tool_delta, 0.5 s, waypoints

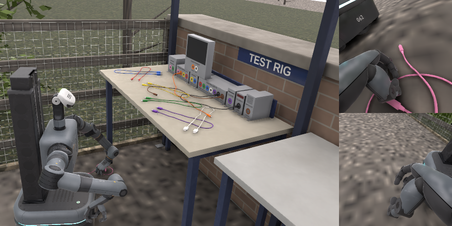R -291 1178 1218, 10 88 -46, -99 14 6, 18, tips 17 22 108, 26 70 109, 6 44 75, -13 40 67. L -474 1569 2183, -18 97 17, 58 -4 81, 0, tips 18 -35 107, 24 -51 109, 6 -44 75, -13 -40 67. Base. Camera 1568, 3 41 91, 100 -7 0

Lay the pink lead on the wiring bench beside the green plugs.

R500500499500500500501t500500501i500500500m500500500r500500500 L506499477500500500501t500497500i500502500m500500500r500500500 B500500500
